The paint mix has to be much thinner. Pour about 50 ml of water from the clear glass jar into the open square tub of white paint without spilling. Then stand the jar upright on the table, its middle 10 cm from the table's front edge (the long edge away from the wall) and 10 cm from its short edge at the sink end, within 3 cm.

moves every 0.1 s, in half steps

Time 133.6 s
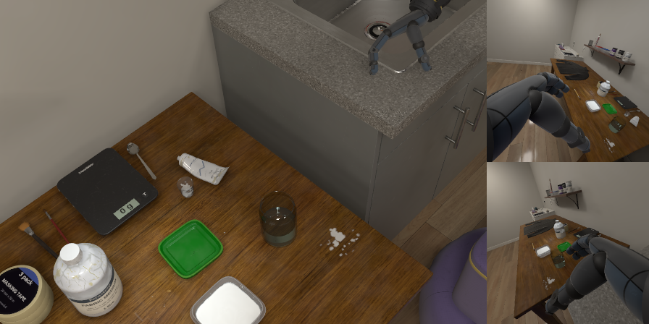C551 R559692458497563423400501504082t517489604i526592607m507592607e651666522 L597653336446562556572500569083t517511604i526408607m507408607e694678332

R503498501 L503498501
Rt500498499i500502499m500502499
Rt500492497i500508496m500508496
Rt498486492i500515491m500515491
Rt500483488i500518487m500516489 L503496501
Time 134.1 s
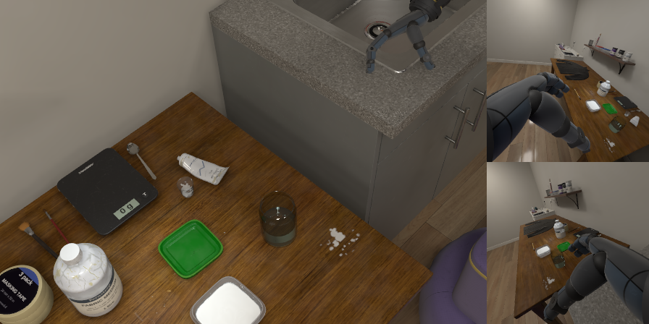C551 R559692458497563423400501505082t516480600i526602601m507602601e651666522 L597653336446562556572500569083t517511604i526408607m507408607e694678332

Rt499487490i500514489
Rt500492492m500508493
Rt502496496
Rt502498498
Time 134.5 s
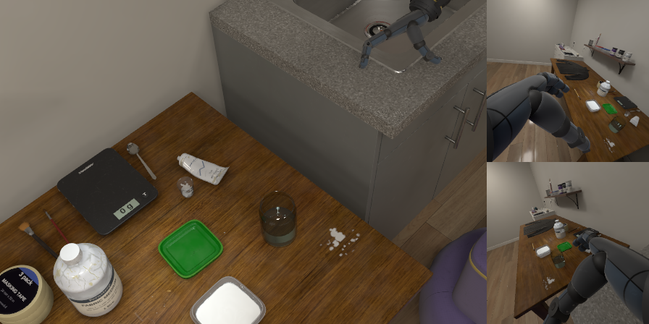C551 R559692458497563423400501505082t517469591i526612593m507612593e651666522 L597653336446562557572500569083t517511604i526408607m507408607e694678332

Rt500499499
R494500496500500504500t500500499
R482502486497502510500
R466508473493502516500
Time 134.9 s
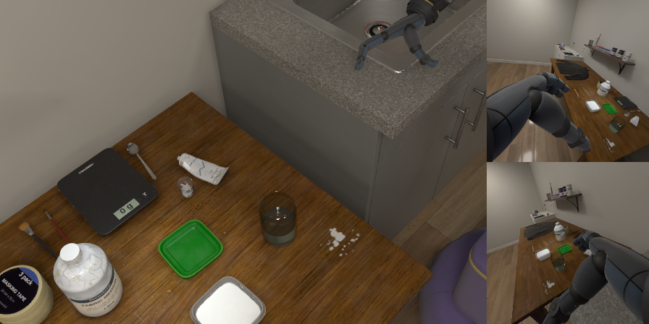C551 R556693455494562422400497505082t517469590i526613592m507613592e650668521 L597653336446562557572500569083t517511604i526408607m507408607e694678332

R448512460490502523500
R432514453490504530500
R423516451489504532500
R420514450490502534500
